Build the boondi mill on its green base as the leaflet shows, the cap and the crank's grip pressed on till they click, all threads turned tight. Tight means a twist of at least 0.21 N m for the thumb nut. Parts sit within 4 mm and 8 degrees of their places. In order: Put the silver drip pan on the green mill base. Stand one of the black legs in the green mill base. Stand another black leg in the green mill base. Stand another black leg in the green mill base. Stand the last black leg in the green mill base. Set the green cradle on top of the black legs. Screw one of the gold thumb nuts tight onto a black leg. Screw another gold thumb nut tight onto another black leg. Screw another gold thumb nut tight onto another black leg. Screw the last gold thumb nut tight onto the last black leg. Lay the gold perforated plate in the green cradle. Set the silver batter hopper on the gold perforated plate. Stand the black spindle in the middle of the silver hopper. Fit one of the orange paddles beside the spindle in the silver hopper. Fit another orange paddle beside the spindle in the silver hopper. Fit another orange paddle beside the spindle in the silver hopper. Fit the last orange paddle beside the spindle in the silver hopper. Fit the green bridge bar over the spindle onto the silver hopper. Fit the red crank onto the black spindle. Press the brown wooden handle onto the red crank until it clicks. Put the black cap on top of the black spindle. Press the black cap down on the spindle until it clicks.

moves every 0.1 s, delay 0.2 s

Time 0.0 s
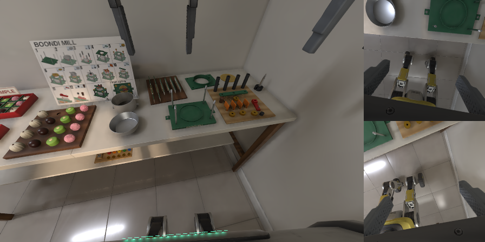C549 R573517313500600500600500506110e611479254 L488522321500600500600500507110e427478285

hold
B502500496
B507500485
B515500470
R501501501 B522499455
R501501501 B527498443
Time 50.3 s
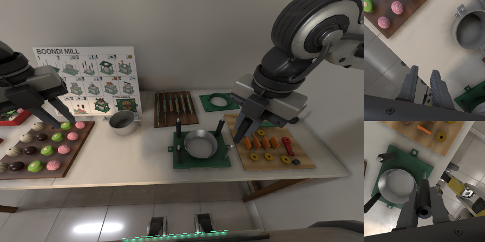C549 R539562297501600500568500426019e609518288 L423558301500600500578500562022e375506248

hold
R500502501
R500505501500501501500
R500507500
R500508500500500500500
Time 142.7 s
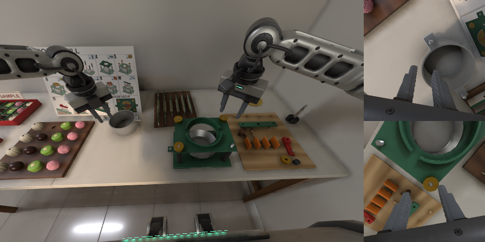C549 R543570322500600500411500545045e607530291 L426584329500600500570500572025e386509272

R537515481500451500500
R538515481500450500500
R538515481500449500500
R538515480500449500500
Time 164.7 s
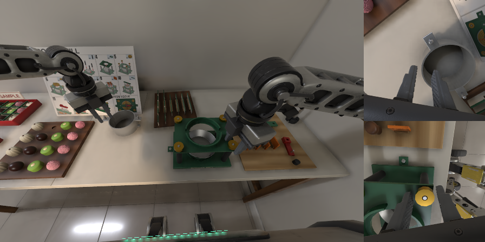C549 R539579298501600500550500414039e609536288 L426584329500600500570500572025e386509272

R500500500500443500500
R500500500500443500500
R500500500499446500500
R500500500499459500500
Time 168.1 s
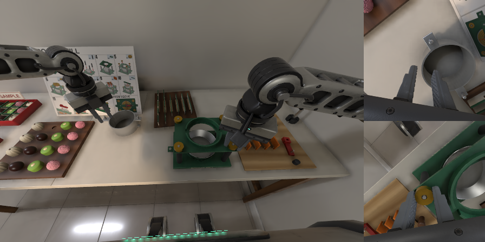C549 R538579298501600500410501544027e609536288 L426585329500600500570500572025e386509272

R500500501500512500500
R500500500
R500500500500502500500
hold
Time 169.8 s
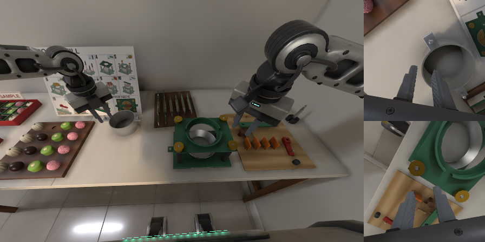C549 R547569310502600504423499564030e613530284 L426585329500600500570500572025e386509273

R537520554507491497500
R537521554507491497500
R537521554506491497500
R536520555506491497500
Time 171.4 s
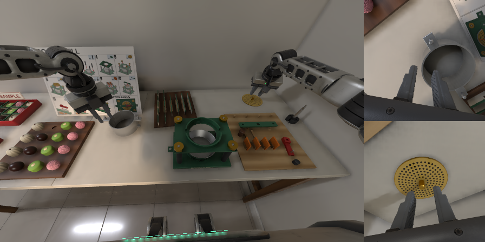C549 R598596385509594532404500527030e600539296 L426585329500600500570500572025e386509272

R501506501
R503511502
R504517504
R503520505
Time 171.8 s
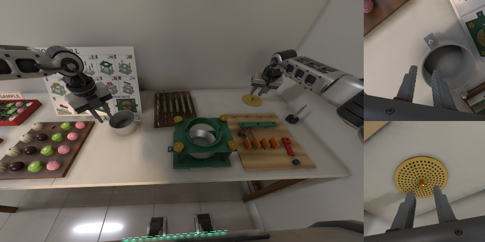C549 R598597386509594533404500527030e599540296 L426585329500600500570500572025e386509273

R502518505
R501512504
R501506503
R501503502500500500470
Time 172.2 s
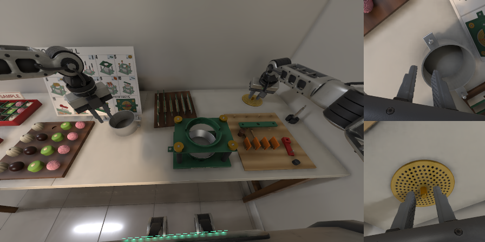C549 R599605388509594533404500527030e594543298 L426585329500600500570500572025e386509272

hold
hold
hold
R500499500
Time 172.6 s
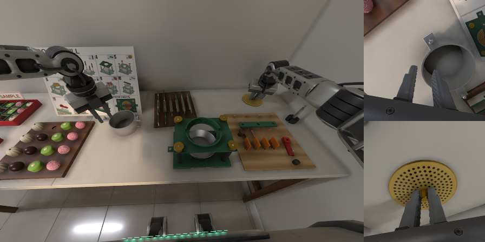C549 R600606388509594533404500527011e593543299 L426585329500600500570500572025e386509272

R499491499
R498479497
R490464491
R481454482
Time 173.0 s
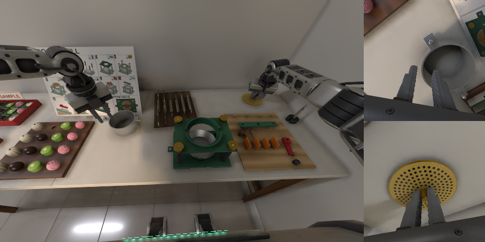C549 R599602388509594533404500527011e595541298 L426585329500600500570500572025e386509272

R470460471e529483480
R462472464500501500500
R456480459
R453480456
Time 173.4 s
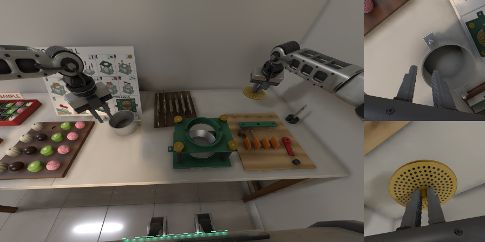C549 R587586377510594533404500528011e607535291 L426584329500600500570500572025e386509272

R451480455
R451481455
R451482455499501500500
R452481455
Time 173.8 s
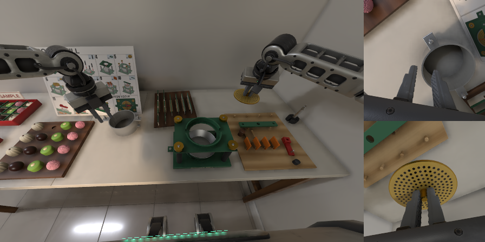C549 R567578358510594533404500528011e611533287 L426584329500600500570500572025e386509272

R451480455
R451481455500501501500e483493517
R451481455e478489521
R451481455e473476524
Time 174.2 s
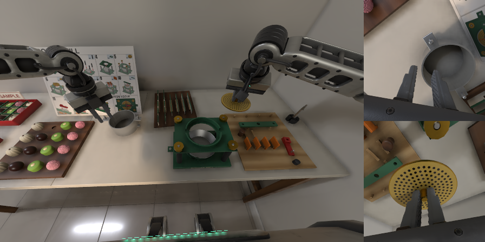C549 R547570338510594533404500529011e606531291 L426584329500600500570500572025e386509272

R451483455e466462524
R452486456499501500500e461453522
R460501462e462469518
R469516471e467493516
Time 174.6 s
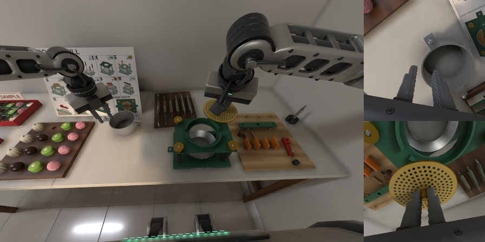C549 R526563319510594533405500530011e593517301 L426585329500600500570500572025e386509273

R482524483e479508511
R492520493e489508505
R498512498
hold
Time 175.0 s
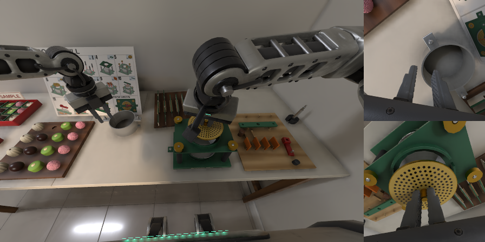C549 R518571311511594532405500531011e583516306 L426585329500600500570500572025e386509272

hold
hold
R499502500
R499505500
R500506500
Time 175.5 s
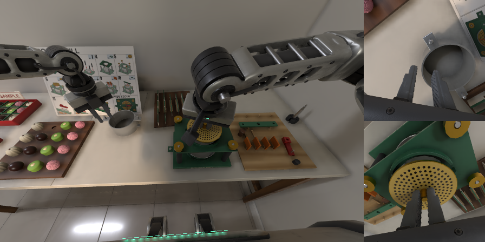C549 R518572311510594532405500530011e583517306 L426584329500600500570500572025e386509272

R500506500
R500506500
R500506500
R500506500
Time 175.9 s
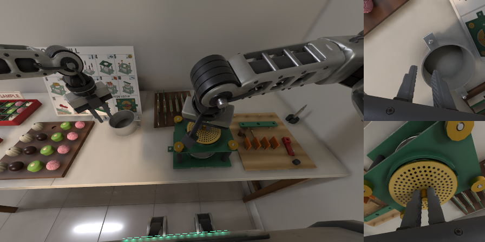C549 R518575311510594532405500530011e583519306 L426584329500600500570500572025e386509272

R500507500
R500507500
R500506500
hold
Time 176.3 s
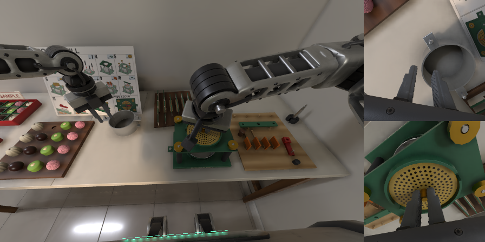C549 R518578311510594532405500530011e583521306 L426584329500600500570500572025e386509272

hold
R500502500500500500515
hold
hold
hold
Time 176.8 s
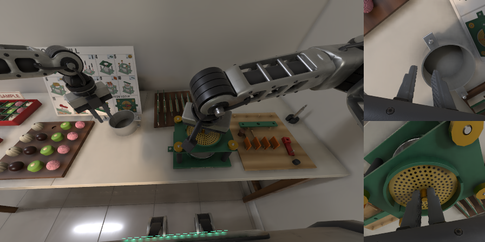C549 R518579311510594533405500530026e583521306 L426584329500600500570500572025e386509272

R499499499 L500501500
R499493497 L500508499
R499485496 L499516497500501500500
R501481497499499499500 L499524497
R507482499498497498504 L500529499500501500500
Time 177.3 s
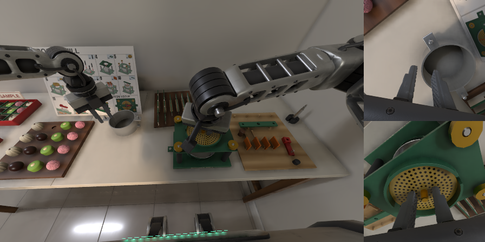C549 R517577310510594532405500530026e582519306 L426587329500600500570500572025e385511273

R521490506497490497500 L500526500
R536498512496483495500 L500518500
R549502517494478493500 L500510500
R557503519492474491500 L500505500500500500475
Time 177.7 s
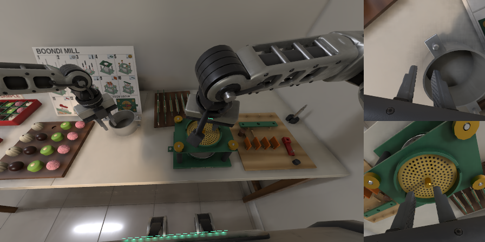C549 R524571311510595530402504520030e592517301 L426598328500600500571500571025e386515275

R560503521491471491500e549503458
R561503521492470492500e541503457 L500498500
R560503521492470493500e532503460 L500491500
R561503520492471493500 L501479500
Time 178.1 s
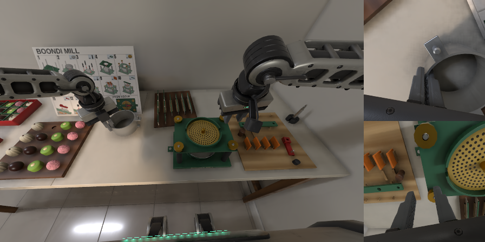C549 R548572320511597524403516480030e613520284 L425600328500600500571500571003e386515275

R561502520492470493500 L505461499
R561502520492470493500 L511447497
R560503521492470494500 L525446492
R560503521491470495500 L539453487500499500500
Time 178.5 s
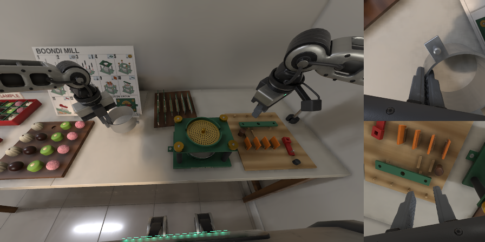C549 R574573329512598517423520440030e622521271 L427587328500600500571500571003e385510272

R561503521491470496500 L551464483
R561503521492470496500 L558474481e524478518
R560503521492469496500 L561479480e530477521
R557502521492470497500 L561480479500499499500e535478521
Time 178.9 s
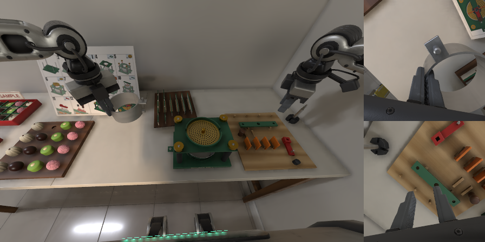C549 R601575338512599509457513411030e624523267 L445569322499600500570500571003e392501277

R550502519493474498500 L561480479e537481520
R541502515494479498500 L561480479500499499500e542481519
R528501511496485498500 L561480480e546481516
R516500507498490499500 L561481480500499499500e549483514
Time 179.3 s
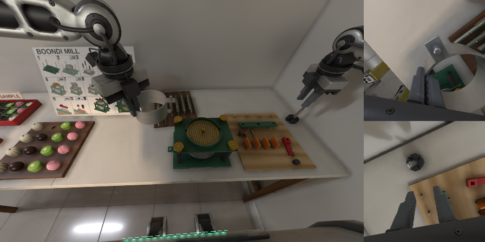C549 R624576346513599503496503400030e621522273 L471561313499600500569500572003e409492286

R506500504499495499500 L560486480500499499500e551485511
R501500502 L557494481
L544513485
L529528490
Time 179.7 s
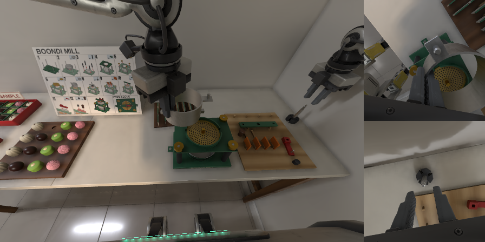C549 R630576349514599501508500400030e619522276 L497554305499600500568501573003e431485291

L514529495
L505521499
L500511500
hold
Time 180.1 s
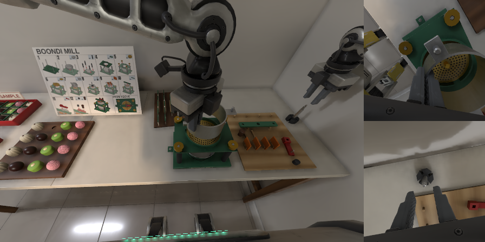C549 R630576349514599501508500400030e619522276 L508564301500600500568500573003e440489295

hold
hold
L500502500
L500504500
